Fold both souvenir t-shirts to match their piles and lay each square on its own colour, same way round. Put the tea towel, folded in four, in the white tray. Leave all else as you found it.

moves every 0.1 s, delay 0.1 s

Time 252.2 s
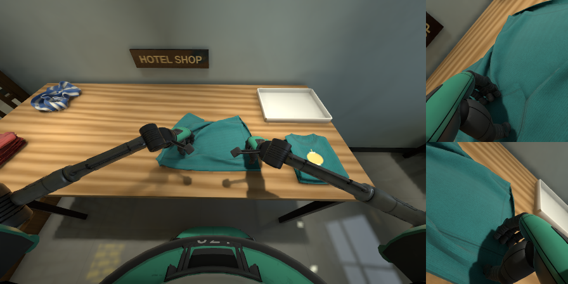C553 R538625329500600503501497600046t515516625i521577625m504577625r487578622l473580609e608573254 L472624337502600504461504408046t515484625i521422626m504423625r487422622l472420610e392571262 E500548

Rt500502500i500498500m500498500r500498500l500499500 L500503500t500498500i500503500m500502500r500503500l500501500
R500503499t501508499i500497500r500494500l500494500 L500503499t501493499i500504499r500507500l500506500
R500503498t501516497i500493499m500497499 L500503498t501486498i500507499m500504499
R500503498t502525494i500489498m500495499r500496500 L499503498t502477495i500511498m500506499l500505500
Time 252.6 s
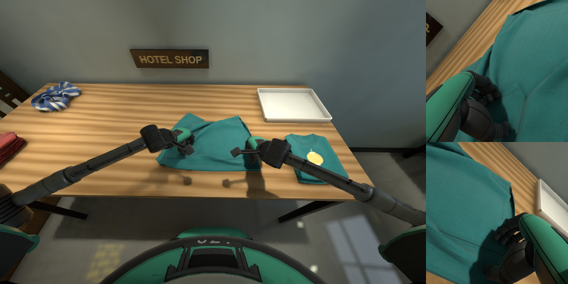C553 R537625328500600503501497600037t515522624i521574625m504575625r487573622l473575609e608574254 L472625337502600504461504408038t515478624i521426625m504424625r487428622l472425610e392571262 E500548

R500502498t503527492i499486497m500492498r500497500l500497500 L499502498t502473492i499514497m500508498r500502500l500503500
R500502498t502519494i499488498m500492499r500496500l500496500 L499502498t502479493i499512497m500508498r500504500l500504500
R500502497t501511497i500491498m500493499r500495500l500495500 L499502498t501487496i500509498m500508499r500505500l500505500
Rt500504500i500494499m500495500r500494500l500494500 L499502498t501495499r500505500l500505500
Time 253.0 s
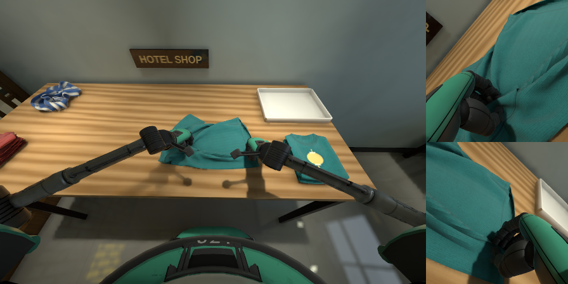C553 R537625327500600504501496600003t517547617i520562623m504566623r487569622l473570609e609574253 L471625336502600504461505408005t517455618i521437623m504433623r488432622l472430610e392571261 E500548

R500502497500501500500m500496500r500495500l500495500 L498502497t501494499i500507499m500505500r500505500l500505500
Rt500501500i500494499m500497500r500495500l500495500 L498503497i500508499m500505500r500505500l500505500
R500503497t500503500i500493499m500497500r500496500l500496500 Lt500493497i499509498m500505499
R500503497t500505499i500492498m500496500 L499503497t501490496i499510497m500506499r500503500l500503500
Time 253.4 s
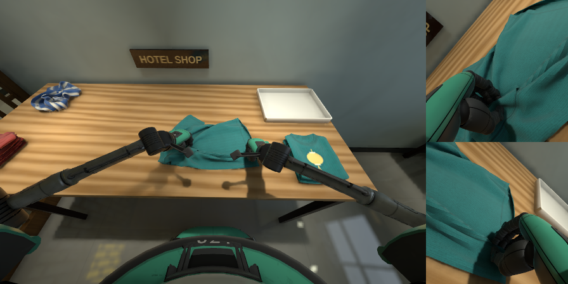C553 R537625327500600504502496600001t517546619i521561624m504563623r487562622l473564609e609574253 L471625336502600505461505408004t517456620i521439624m504436624r487438622l472436610e391571261 E500548

R500503497t501508497i500491497m500496499r500498500l500498500 L499504497i499510497m501506499r500503500l500503500
R500503497t501511495i499489497m500495499r500498500l500498500 L498504497t501488495i500511497m501506499
R500503496r500498500l500498500 L498503497t501487494i500512496
Rt501511495i499488496m500496499r500498500l500498500 L498504497i500513496m500506498r500502499l500501500
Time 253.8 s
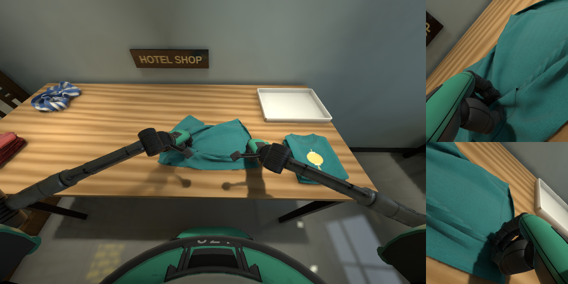C553 R537625326500600505502495600000t517547619i520561624m504559623r487560622l472561609e609574252 L471625335502600505461505408002t517455620i521439624m504438624r487440622l472439610e391571260 E500548

R500504497t501512495i500487496m500496499r500498500l500498500 L498504497t501486494l500501500
R501504497t501513494r500498500 L498503497m500506498r500502500
R501503496m501496499 L499503497l501501500
Rt501513494i500486496m501495499r500498500l500498500 L499504498t501486493i499514495m500507498r500502500l501501500
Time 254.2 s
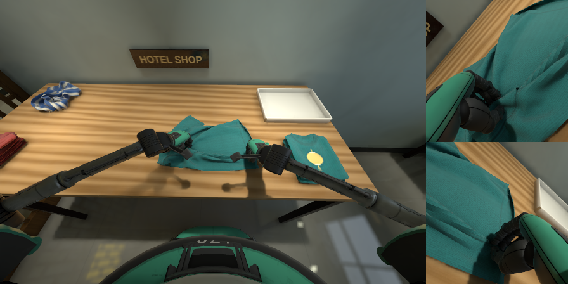C553 R537625325500600505502495600000t517547620i521561625m504559624r487557622l472560609e609573252 L470625334502600505461505408002t517455620i521439625m504438624r487442622l472440610e390571260 E500548

R500504499499500500500i499486495
R500504499t501514494i499486495m500495498 L499503499t501485493
R500503499t501515493i499486495m500495498r500499500l500499500 Ll500501500
hold
Ri500485495m500494498r500499500l500499500
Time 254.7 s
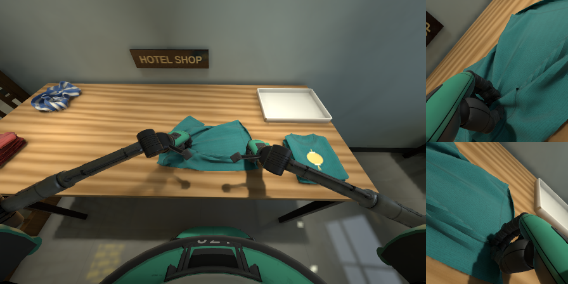C553 R537625325500600505502495600000t517547620i521560625m504558624r487555622l472557609e609573252 L470625334502600505461505408001t517455620i521439625m504439624r487443622l473441610e390571260 E500548

hold
Rr500499500
Rt501516493l500499500
Ri499485495r500499500
Ri499484494
R500503499t501516492m500494498r500499500
R500501499l500499500 L499500500
R500498499t501517492 L499496499
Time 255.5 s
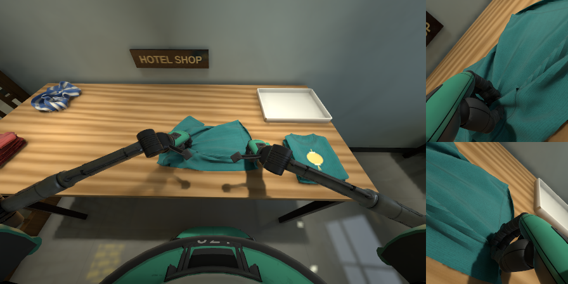C553 R537625325500600504502496600000t517547621i522560626m504557625r487554622l472556609e609573252 L470625334502600504461505408001t517455620i521439625m504439624r487443622l473441610e390570260 E500548

R501493499m501494498r500499500 L499492499499499500500r500501500
R501489500i498483494 L499487499500498500500i499515495m501506498
R501487500500499500500m501494497l501499500 L500485498500498500500
R501488500501499500500t501517491r500499500 L500485498500497500500t501484493m500506498l500501500
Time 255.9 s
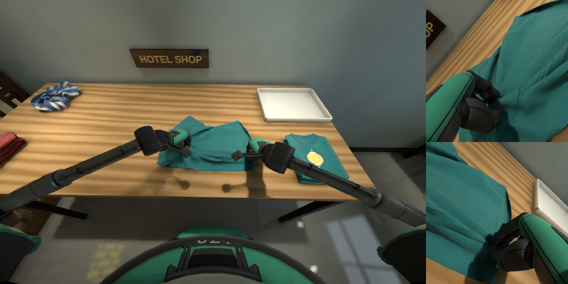C553 R538621324500600504501496600000t517548621i522560626m504556625r487553622l472555609e610572252 L470620333502600504463504407001t517455620i520439625m504440624r487443622l473441610e389569260 E500548

R501488500t501518491i498483493m500494497 L500485497500497500500m500507498r500501500
R501489499501500499500l500499500 L500486497501497500500i500515495
R501489498502500499500 L500486496501497500500l500501500
R500490497502500500500 L500487495502496499500t502483492i500516494r500501500
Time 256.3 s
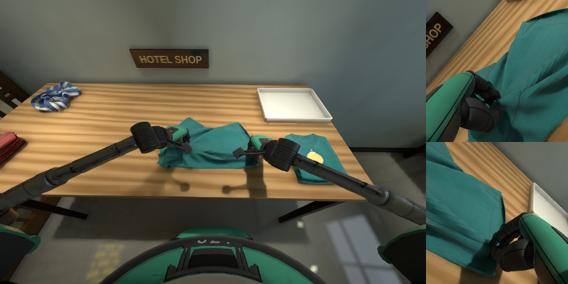C553 R538616324501600506501494600000t517548621i523559626m504555624r487552622l473554609e611571252 L470614332502600505468505406000t517455621i521439625m504440625r487444622l473442610e389568260 E500548

R501493498 L500489495502496499500i499516494m500507497l500501500
R501495498501500500500 L500493496t501482492r500501500
L500497498500499500500r500501500
Ll500501500
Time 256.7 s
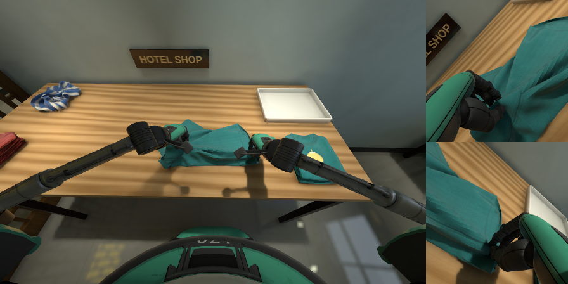C553 R538614323500600508501492600000t517548621i523559626m504555624r487552622l472553609e612570252 L470611330502600507471507405000t517455621i521439626m503441625r487445622l473443610e388568259 E500548

Li499517494m501508497r500501500
L500499500
hold
Lt502481491i499518494r500501500l500501500
hold
R500498501501500500500 L500498500501499500500m500508497
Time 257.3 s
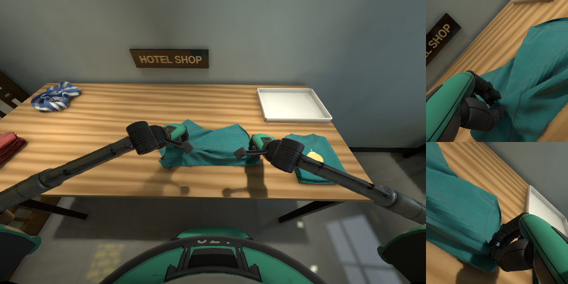C553 R538614323500600508501492600000t517548621i523559626m504555624r487552622l472553609e612570252 L470611330502600507471507404000t516455622i520440626m504441625r487446622l472445610e388568259 E500548

R500494502502501500500 L500493501502498500500i500518493r500501500
R500488503503501500500 L499486502503496500500m501509497l500501500
R500482505504500500500 L498478504504494499500t502480490
R501478506505500500500 L499474506505493499500m501509496
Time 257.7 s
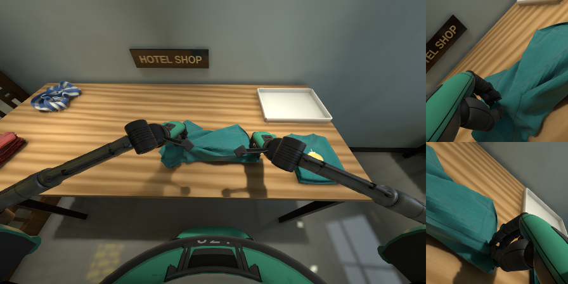C553 R538609325500599512501488599000t517548621i523559626m504555624r487552622l472553609e612569252 L470605331503599511477512403000t517455622i521440626m504442626r487447622l472446610e388568260 E500548

R501476508505500500500 L499472507505493499500r500501500
R501475510505500500500 L499472507505493499500
R500475511505500500500 L498473508505492500500e504497510
R500475511505500500500 L498474508505492500500e505497511
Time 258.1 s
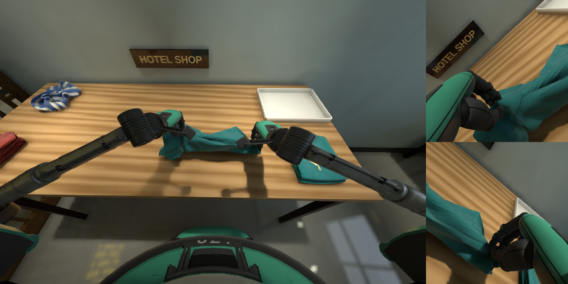C553 R538599329500598519501481598000t517548621i523559626m504555624r487552622l472553609e613568254 L469594335502598519488519403000t517455622i521440626m504442626r487448622l472446610e390567263 E500548

R501475512505500500500 L499474508505493500500
R501478512504500500500 L499477507504493500500
R501482510503500500500e500496508 L499483506503494500500
R501488507502500500500e500496507 L499489504502496500500
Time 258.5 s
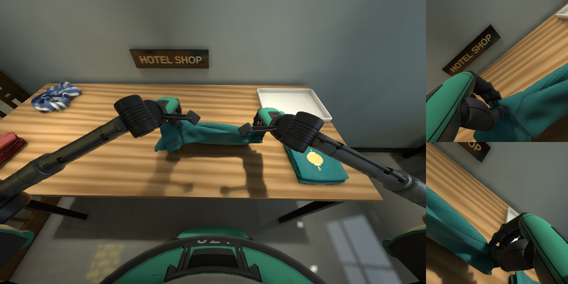C553 R539590334500597525501475597000t517548621i523559626m504555624r487552622l472553609e612566258 L469584338500597525497525403000t516455622i521440626m504442626r487448622l472446610e393567267 E500548

R500494503e500498503 L499495502
hold
hold
hold
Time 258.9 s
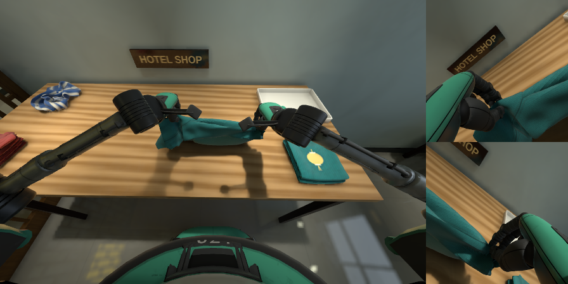C553 R539588335500597526501474597000t517548621i523559626m504555624r487552622l472553609e612565258 L468583339500597526499526403000t516455622i521440626m504442626r487448622l472446610e393567268 E500548

hold
hold
R500504500501500500500 L500504500
R500510501 L500510499501500500500
R500516501501501500500 L500518498502500500500
